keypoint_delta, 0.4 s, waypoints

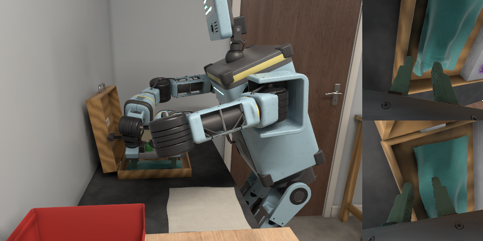R -190 468 975, -4 90 43, -6 -43 90, 28. L -30 468 986, -3 90 43, -6 -43 90, 28. Base. Camera 1332, 0 28 96, 100 0 0

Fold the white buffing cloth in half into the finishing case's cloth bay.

R501472486500503495499497505 L501471487499498506500503495 B500500500
